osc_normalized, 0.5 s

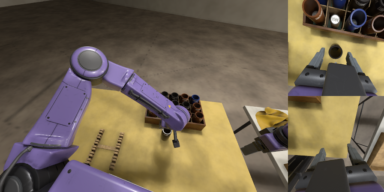R 384 -368 221, 1 2 -100, 40 -92 -2, 72. L 419 -22 138, 27 5 -96, 15 -99 -1, 72. Base. Head 18 49. Camera 125 22 701, 63 20 -75, 30 -95 0

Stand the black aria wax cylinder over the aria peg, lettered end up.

[-0.003, -0.004, -0.001, -0.004, -0.001, -0.009, -0.54, 0.000, 0.000, 0.000, 0.000, 0.000, 0.000, -0.52, 0.000, 0.000, 0.000, 0.000, 0.000]
